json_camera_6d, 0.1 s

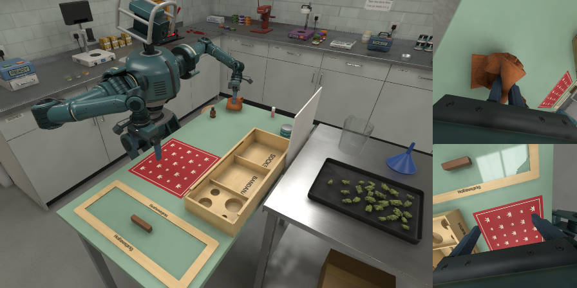R -259 27 958, 0 81 59, -83 -34 45, 110. L 106 -253 1545, -10 99 12, -15 11 -98, 14. Base. Camera 763, 0 -81 -59
{"right": {"position": [-0.259, 0.027, 0.958], "rotation": [-0.565, 0.487, -0.666, -0.825, -0.337, 0.453], "gripper": 0.110}, "left": {"position": [0.106, -0.253, 1.545], "rotation": [0.983, 0.120, -0.137, -0.150, 0.108, -0.983], "gripper": 0.014}, "base": [0.000, 0.000, 0.000]}

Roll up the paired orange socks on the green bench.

{"right": {"position": [-0.259, 0.027, 0.958], "rotation": [-0.564, 0.487, -0.666, -0.825, -0.337, 0.453], "gripper": 0.110}, "left": {"position": [0.111, -0.284, 1.547], "rotation": [0.983, 0.120, -0.137, -0.149, 0.090, -0.985], "gripper": 0.007}, "base": [0.000, 0.000, 0.000]}
